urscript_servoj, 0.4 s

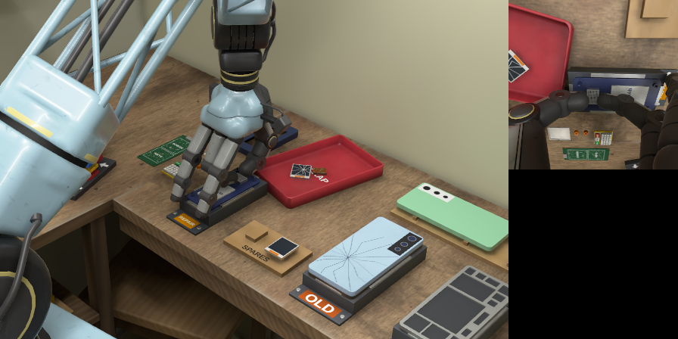R joints 11 45 32 104 -35 41 -129, 704 146 36, 0 0 -100, -98 18 0, 10, tips 0 -18 158, 30 107 170, 0 15 160, -30 107 170. Torso joints 475. Camera -268 -545 806, 70 47 -53, 57 -82 2
servoj([0.1876, 0.7939, 0.5524, 1.8128, -0.6075, 0.7117, -2.2560])
rq_move(239)
set_thumb([0.000, -0.018, 0.158])
set_index([0.030, 0.107, 0.170])
set_middle([0.000, 0.015, 0.160])
set_ring([-0.030, 0.107, 0.170])
set_torso([0.475])

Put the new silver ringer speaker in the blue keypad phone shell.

servoj([0.1823, 0.7933, 0.5488, 1.8114, -0.6159, 0.7095, -2.2566])
rq_move(255)
set_thumb([0.000, -0.016, 0.157])
set_index([0.030, 0.106, 0.171])
set_middle([0.000, 0.012, 0.159])
set_ring([-0.030, 0.106, 0.171])
